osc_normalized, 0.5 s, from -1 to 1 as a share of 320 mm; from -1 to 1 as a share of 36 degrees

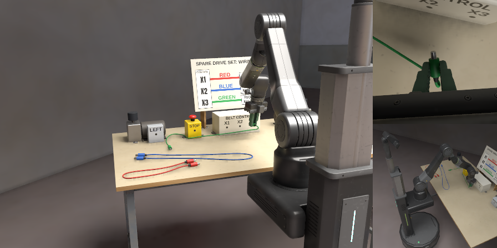R 632 -123 80, 19 6 -98, 27 -96 0, 15. Base. Camera -822 598 509, 94 -24 -26, -25 -97 -3

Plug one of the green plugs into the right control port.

[0.080, -0.129, -0.048, 0.004, -0.012, -0.424, 1.00, 0.000, 0.000, 0.000]
